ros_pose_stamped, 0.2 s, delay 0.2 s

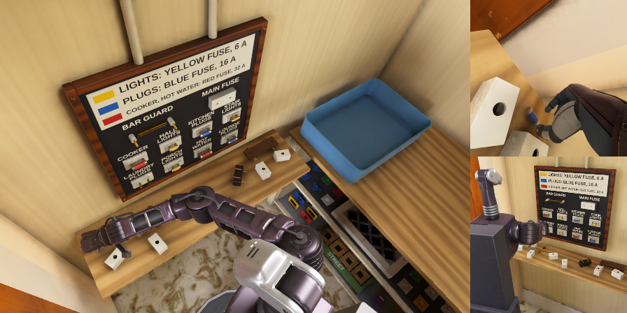R 598 135 843, 39 -17 -91, 38 92 -1, 15, tips 13 20 104, 13 58 106, 5 37 63, -9 34 56, -18 33 50. Base. Camera 95 136 1906, 31 -46 -83, -76 -65 8
pose: {position: {x: 0.5981, y: 0.1353, z: 0.8427}, orientation: {x: 0.191, y: 0.958, z: -0.045, w: 0.211}}
gripper: {position: 0.0151}
thumb: {thumb_x: 0.0129, thumb_y: 0.0200, thumb_z: 0.1040}
index: {index_x: 0.0131, index_y: 0.0584, index_z: 0.1056}
middle: {middle_x: 0.0050, middle_y: 0.0369, middle_z: 0.0626}
ring: {ring_x: -0.0086, ring_y: 0.0338, ring_z: 0.0555}
little: {little_x: -0.0182, little_y: 0.0330, little_z: 0.0499}
base: {forward: 0.0000, left: 0.0000, turn_left: 0.000}

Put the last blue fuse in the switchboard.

pose: {position: {x: 0.5972, y: 0.1340, z: 0.8425}, orientation: {x: 0.190, y: 0.958, z: -0.045, w: 0.212}}
index: {index_x: 0.0131, index_y: 0.0587, index_z: 0.1050}
middle: {middle_x: 0.0050, middle_y: 0.0369, middle_z: 0.0629}
ring: {ring_x: -0.0089, ring_y: 0.0339, ring_z: 0.0551}
little: {little_x: -0.0180, little_y: 0.0327, little_z: 0.0506}
